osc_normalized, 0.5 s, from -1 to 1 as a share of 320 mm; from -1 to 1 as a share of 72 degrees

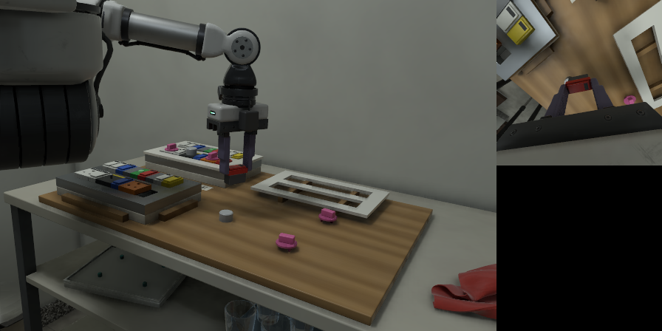R 647 92 114, 0 0 -100, 97 -22 0, 44. Base. Camera 59 -440 339, 73 62 -27, 66 -75 5

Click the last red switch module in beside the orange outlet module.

[-0.312, 0.281, 0.001, 0.002, -0.003, 0.244, 0.39, 0.000, 0.000, 0.000]
